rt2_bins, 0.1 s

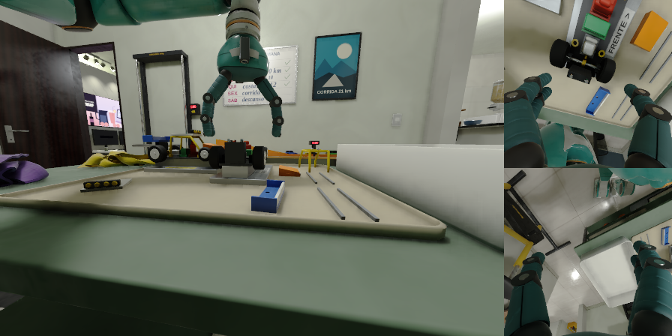R 291 -232 1178, 0 0 -100, 0 100 0, 126, tips 0 -75 146, 12 74 147, -12 74 147. L 425 248 961, 0 1 -100, 66 -75 -1, 109, tips 0 64 146, 12 -61 147, -12 -64 147. Base. Head 34 9. Camera 168 52 935, 82 56 -15, 56 -83 0

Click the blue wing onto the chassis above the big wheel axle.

0 128 128 128 128 128 128 0 128 128 128 128 128 128 128 128 128 123 120 122 128 128 156 41 128 127 128 128 128 128 128 129 128 128 128 128 128 128
